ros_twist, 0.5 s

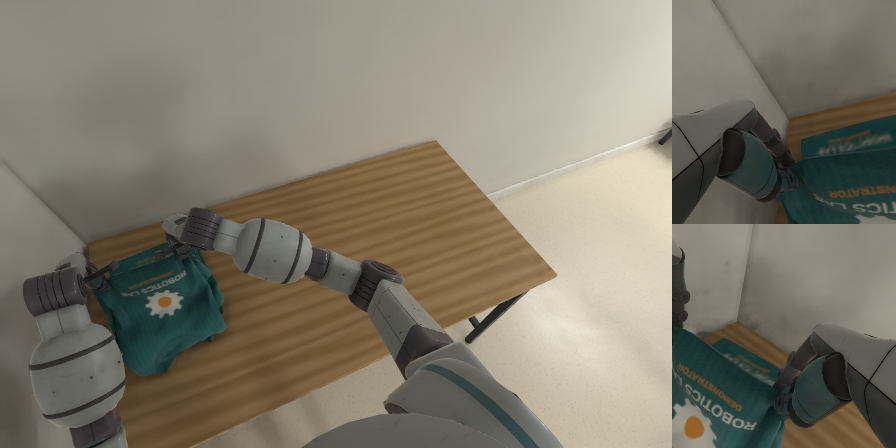R 773 5 225, 7 20 -98, 100 2 8, 0, tips 20 48 152, 31 67 154, 5 66 155. L 794 215 229, 10 -7 -99, -98 -19 -8, 2, tips 24 -44 154, 31 -67 155, 6 -67 154. Base. Camera 107 -27 1080, 47 -37 -81, -58 -81 3

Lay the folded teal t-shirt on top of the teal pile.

right_twist: {linear: {x: 0.079, y: -0.007, z: -0.074}, angular: {x: -0.01, y: 0.10, z: 0.02}}
right_gripper: {position: 0.000}
right_thumb: {thumb_x: 0.000, thumb_y: 0.000, thumb_z: 0.000}
right_index: {index_x: 0.000, index_y: 0.000, index_z: 0.000}
right_middle: {middle_x: 0.000, middle_y: 0.000, middle_z: 0.000}
left_twist: {linear: {x: 0.081, y: -0.006, z: -0.075}, angular: {x: -0.02, y: 0.10, z: -0.05}}
left_gripper: {position: 0.000}
left_thumb: {thumb_x: 0.000, thumb_y: 0.000, thumb_z: 0.000}
left_index: {index_x: 0.000, index_y: 0.000, index_z: 0.000}
left_middle: {middle_x: 0.000, middle_y: 0.000, middle_z: 0.000}
cmd_vel: {linear: {x: 0.000, y: 0.000}, angular: {z: 0.000}}
